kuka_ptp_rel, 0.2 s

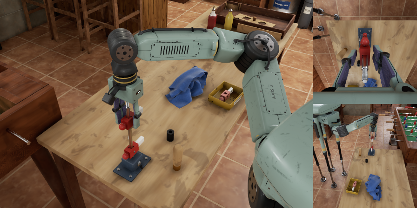R joints 43 111 -76 108 115 -96 138, 653 117 223, 0 0 -100, 94 35 0, 44. Torso joints 619. Base. Camera 96 417 806, 62 -45 -64, -58 -81 0

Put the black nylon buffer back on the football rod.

PTP_REL {A1 -0.09, A2 0.58, A3 0.90, A4 -0.82, A5 0.75, A6 -0.91, A7 -0.23}
